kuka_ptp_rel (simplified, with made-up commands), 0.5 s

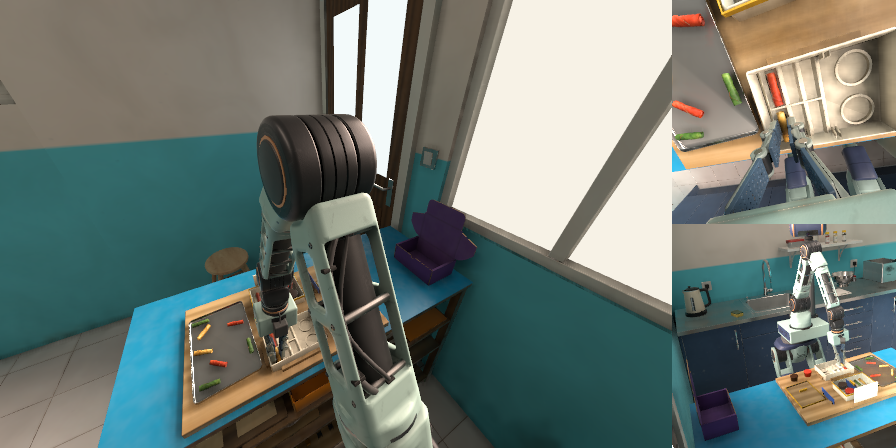R joints 0 22 5 130 9 29 -3, 391 58 54, -1 11 -99, -1 -99 -11, 13. Torso joints 346. Base. Camera -1 91 687, 75 -42 -51, -49 -87 0

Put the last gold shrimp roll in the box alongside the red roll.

PTP_REL {A1 -0.54, A2 -0.90, A3 -0.37, A4 -0.19, A5 -0.47, A6 1.05, A7 0.69}
GRIP(15.8)
